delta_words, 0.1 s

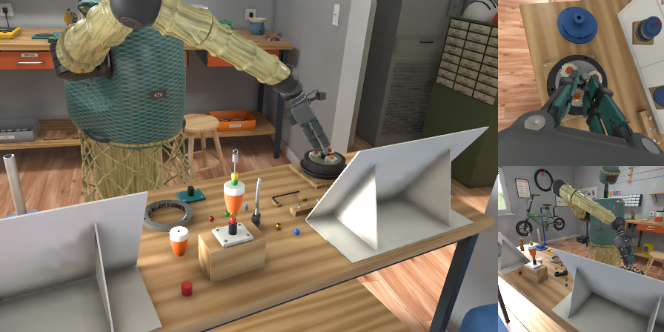R 246 502 1223, 55 84 -3, -5 0 -100, 19. Camera 613, 2 44 90, 100 -5 0

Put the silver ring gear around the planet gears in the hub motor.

R up 28 away 1 tipaway 0
